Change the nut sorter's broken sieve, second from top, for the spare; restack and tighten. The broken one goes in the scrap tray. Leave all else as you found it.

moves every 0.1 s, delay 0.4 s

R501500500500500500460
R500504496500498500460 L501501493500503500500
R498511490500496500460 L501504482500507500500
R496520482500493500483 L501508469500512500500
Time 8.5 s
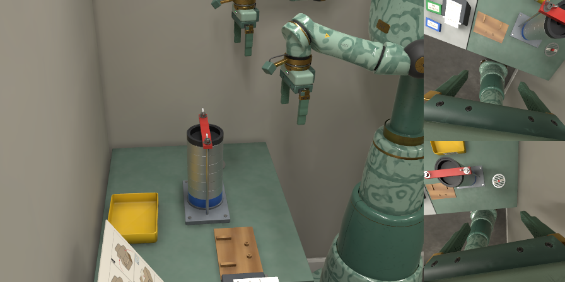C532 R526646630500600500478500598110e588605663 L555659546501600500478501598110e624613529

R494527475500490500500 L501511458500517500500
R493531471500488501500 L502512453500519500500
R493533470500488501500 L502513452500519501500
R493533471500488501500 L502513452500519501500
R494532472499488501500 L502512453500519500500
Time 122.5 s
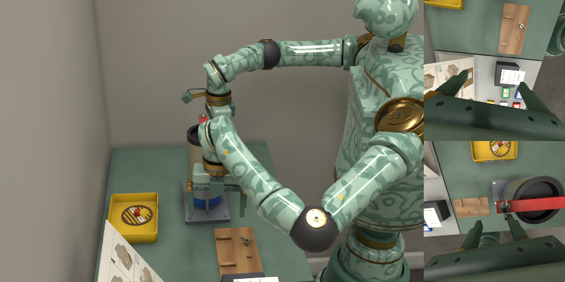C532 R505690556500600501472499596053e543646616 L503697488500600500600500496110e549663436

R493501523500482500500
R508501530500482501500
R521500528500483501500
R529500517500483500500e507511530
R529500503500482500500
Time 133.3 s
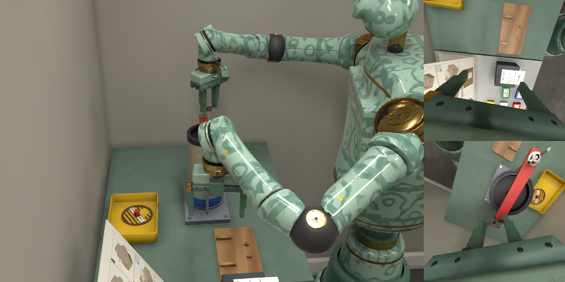C532 R497683601501600499430500428037e553650642 L503698488500600500600500496110e549663436

R500508500
R500515500
R500515500
R500510500500504500500
R500505499500523500500
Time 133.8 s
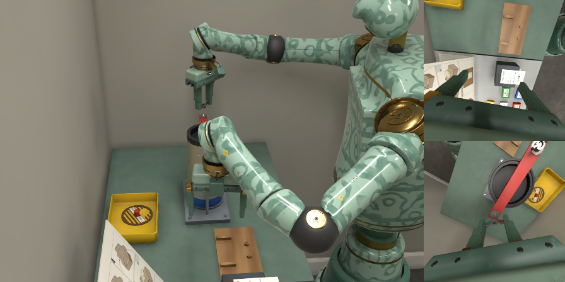C532 R495684603500600500432500426037e552651641 L503698488500600500600500496110e549663436

R500502500500544500500
R501501500499554501500e501490506
R501501500500556501500
R501501500500556500500
R501501500499556500500
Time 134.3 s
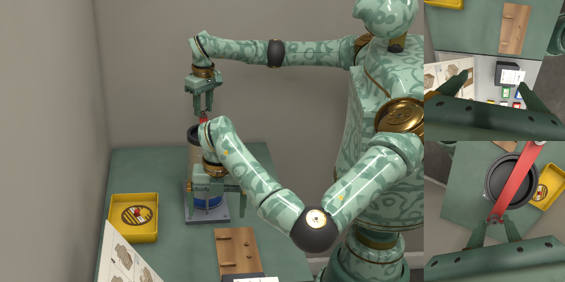C532 R495689603500600500418500443037e553652642 L503697488500600500600500496110e549663436

R501501500499556500500
R501501500500556500500
R501501500500556500500e500490502
R501501500500552500515
R501501500500533500500
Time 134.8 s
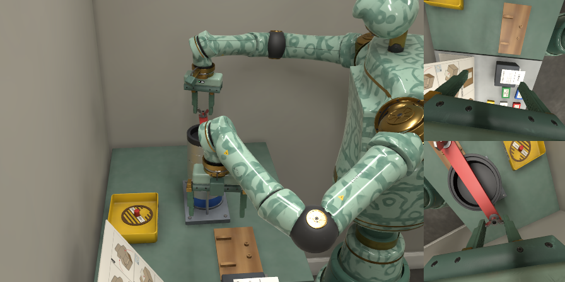C532 R495689603500600500409500540037e553645644 L503698488500600500600500496110e549663436

R500499500499513500500
hold
hold
hold
R493499497
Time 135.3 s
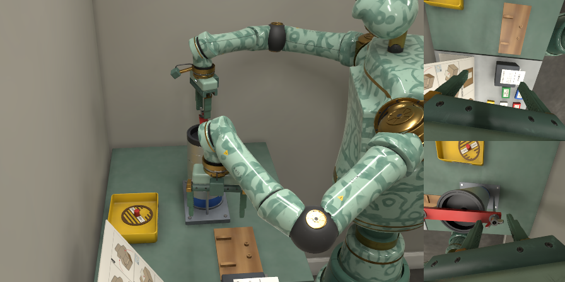C532 R495690603500600500466500594052e553641645 L503698488500600500600500496110e549663436

R487499492
R491499486
R501499485501499500500
R516499498501492501500
R527499511500486501500
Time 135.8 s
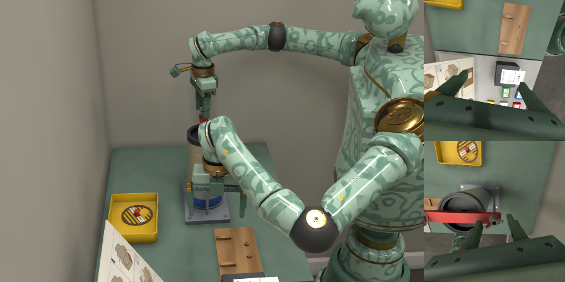C532 R493689603500600500466500594052e552641642 L503697488500600500600500496110e549663436

R532500510499483500500
R531500500500482499500
R520500486500481499500
R505500477500482499500
R490500478500482499500
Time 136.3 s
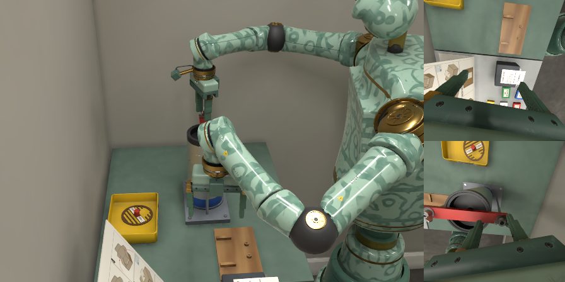C532 R498689601499600500454499589052e555641648 L503698488500600500600500496110e549663436

R480500486500482500500
R479500501500481500500
R484500516500482500500
R496500528500482501500
R509500534500482501500
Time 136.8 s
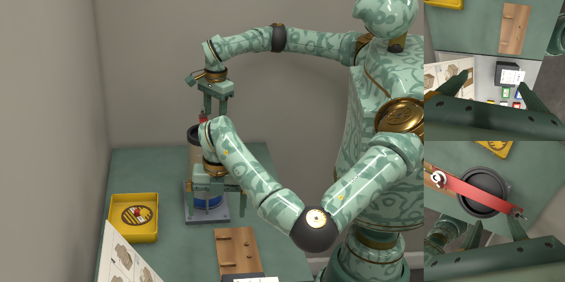C532 R502689594500600500427500569052e552643643 L503697488500600500600500496110e549663436

R520500528501482501500
R526500516500482500500e516508522
R523500497500482500500
R516501483500482499500
R503500476501482499500
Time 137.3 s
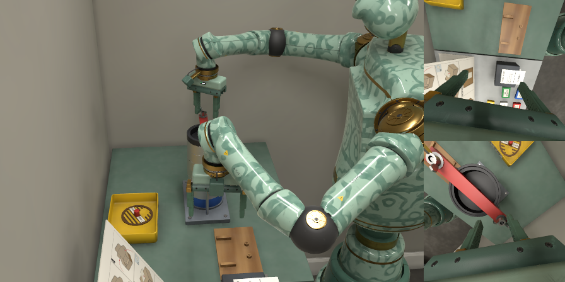C532 R499690604500600500409500541053e557646650 L503698488500600500600500496110e549663436

R492500477501482499500
R482499488500482500500
R477500505500482500500
R481500522500482500500
R489500533500482501500
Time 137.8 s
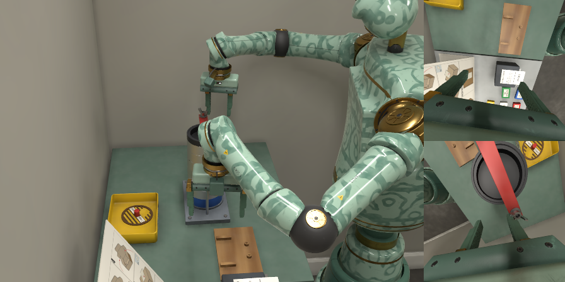C532 R506690600500600500400500509052e556649648 L503697488500600500600500496110e549663436

R501500534500482501500
R513500527500482501500
R520500510500483500500
R523500494501483500500e508507508
R516499482501482500500
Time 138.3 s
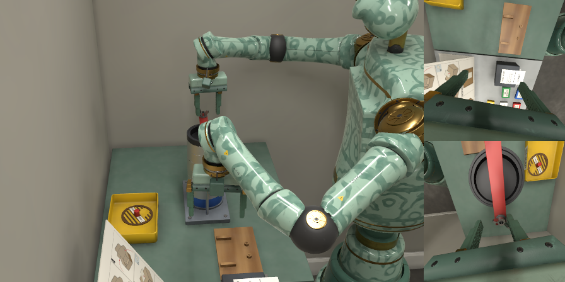C532 R498690607500600500403500475053e557652648 L503698488500600500600500496110e549663436

R505499476500482500500
R489499480500482499500
R477500491500482499500
R471500506499481500500
R472500519500482501500
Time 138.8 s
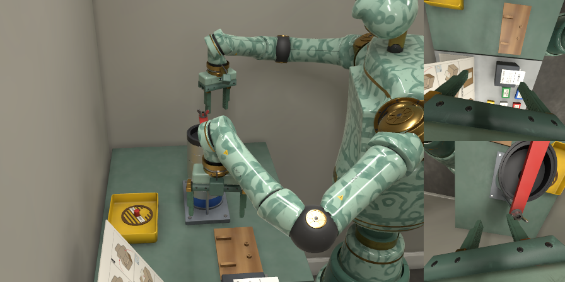C532 R506690607499600500416500445052e559655650 L503697488500600500600500496110e549663436

R483500528500483501500e501500501
R498501528500482500500
R513500520501482501500
R523500508501482501500
R523499494500482500500
